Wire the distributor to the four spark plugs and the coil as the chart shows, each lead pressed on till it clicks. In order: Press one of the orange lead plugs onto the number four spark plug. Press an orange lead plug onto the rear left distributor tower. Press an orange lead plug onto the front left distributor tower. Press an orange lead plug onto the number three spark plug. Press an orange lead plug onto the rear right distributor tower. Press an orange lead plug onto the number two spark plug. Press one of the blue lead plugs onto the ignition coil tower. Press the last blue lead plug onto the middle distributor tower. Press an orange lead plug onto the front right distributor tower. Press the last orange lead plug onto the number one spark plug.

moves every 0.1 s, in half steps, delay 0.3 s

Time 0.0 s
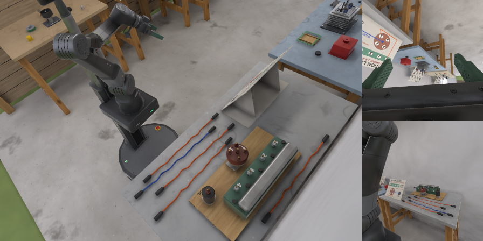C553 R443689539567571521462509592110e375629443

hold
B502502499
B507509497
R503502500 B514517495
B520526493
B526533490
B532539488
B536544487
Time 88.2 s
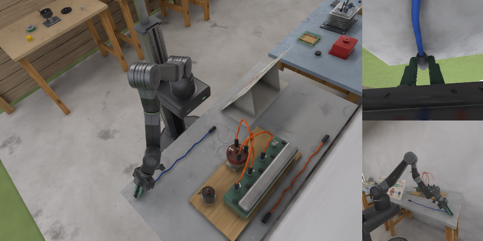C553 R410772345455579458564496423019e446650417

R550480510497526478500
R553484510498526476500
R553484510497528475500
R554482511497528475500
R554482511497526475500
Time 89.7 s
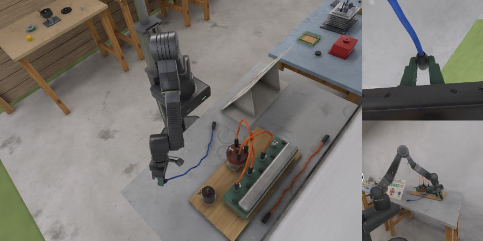C553 R445750349491595470481469407019e467632432

R547484481497526475500
R550486477497526475500
R551488479497526475500
R551488479497524475500
R551488479496508472500
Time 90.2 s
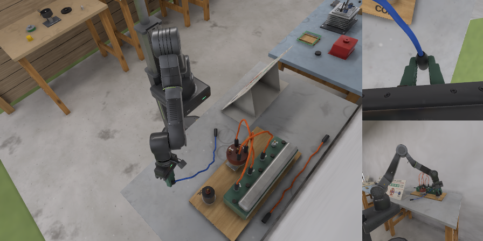C553 R458745344506594467452474416019e469631434

R553486480496492469500
R554484485494486468500
R557482491493484467500
R558480496494482465500
R557480501494482465500
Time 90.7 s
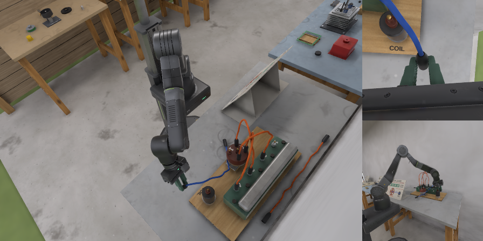C553 R474740338532587463443487419019e469632433

R556482502494482468500
R553486503493482470500
R546494502493486472500
R537502501495488476500
R526508499498492486500
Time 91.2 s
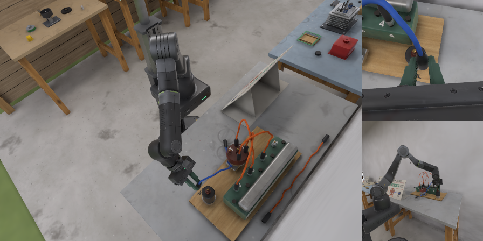C553 R488736338559573466453496412019e466634430

R516510499499496492500
R507506500
R502502501
hold
hold
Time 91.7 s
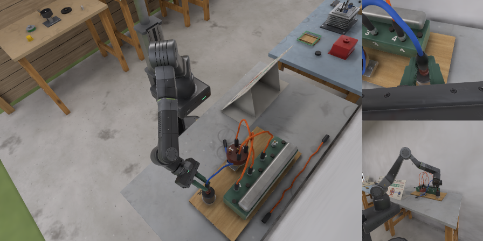C553 R495738337569564468458500409019e465637426

hold
R500506503
R500514503501498498500
R500522503
R500526503
R500526503
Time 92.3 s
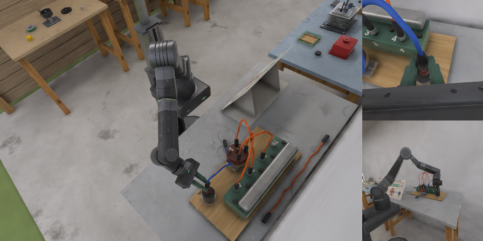C553 R495738337569564468459500409019e465638425

R502524501
R503526502
R504526501
R504524501
hold
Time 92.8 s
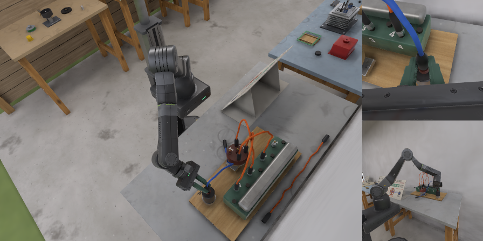C553 R495744337570564469459500409019e464641422

R502506501
R500498503
R499498504
hold
hold
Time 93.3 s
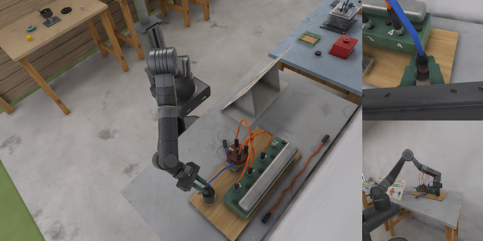C553 R495745337571563469459500409019e464642422

R500496503500500500510
R500496503500500500508
hold
hold
R499498504
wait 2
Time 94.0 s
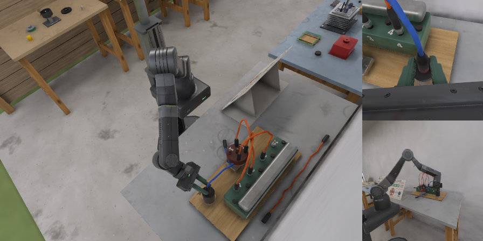C553 R495745337570564469459500409027e464641422

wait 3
R496494502
R491488506
R486480515502502501500
R482478524503506502500
R484482538506510502500
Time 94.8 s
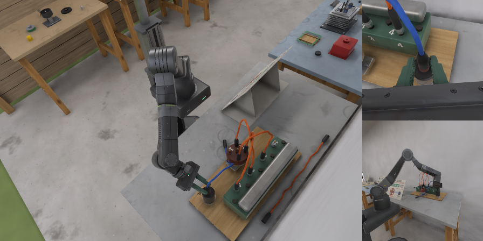C553 R494744338570564469459500409027e464640423

R489492554510514503508
R497504570515520504500
R503514582518526503500
R509520587519528504500
R514524588519526504500
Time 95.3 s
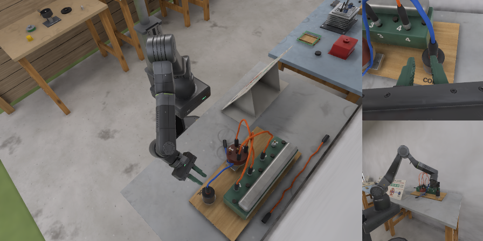C553 R490741350565568466448506415027e464632433

R516528588519526504500
R520528586519526504500
R526528585522526504500
R532530584523524503500
R534530584524522501500
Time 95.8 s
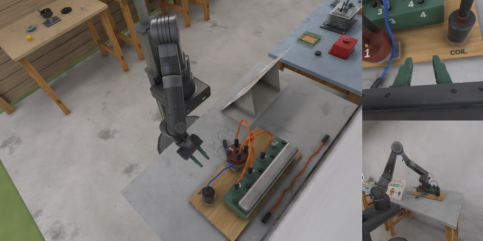C553 R494747373553577464428518433035e469623445

R536530585527522498500
R537526583525522497500
R540522580525520497500
R543518573528520496500
R541518561528520496500
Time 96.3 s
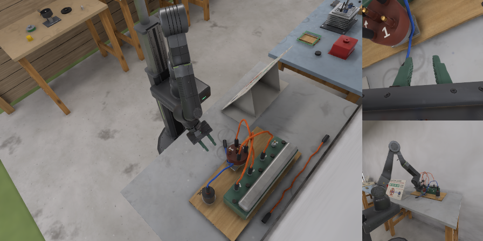C553 R504755396546584471415531457035e477620452

R535520544522518497500
R527522528520516497500
R518520513514512498500
R508518506508506499500
R502510501506502499500
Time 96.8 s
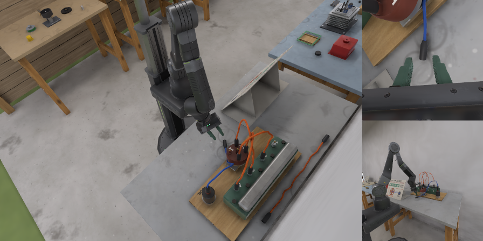C553 R513760410544588483411541481035e485621454

hold
hold
hold
hold
hold
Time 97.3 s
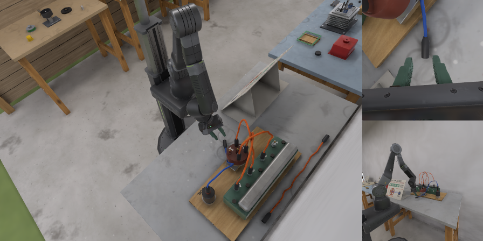C553 R515763411544589486410542485035e486622451

R500502500
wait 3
R504496501500502503500
R508494499504504508500
R511498498506506515500
R512504494508506519500
R513506492512508524500
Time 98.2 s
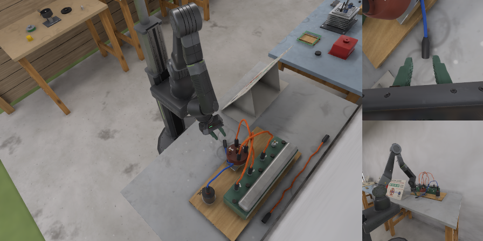C553 R515762411541590486409540487035e488622453

R512506491514510528500
R510502493515510529500
R506500495518508529500
R506500499518506526500
R506504502513506522500
